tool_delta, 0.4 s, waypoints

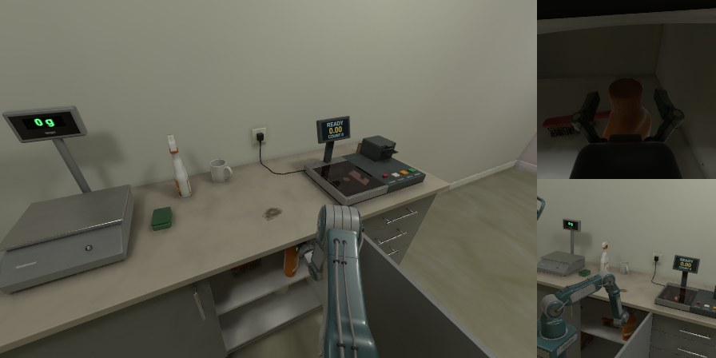R 114 732 681, -39 3 92, 92 0 39, 70. Camera 1504, 0 54 84, 100 0 0

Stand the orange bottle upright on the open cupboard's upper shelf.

R501501425
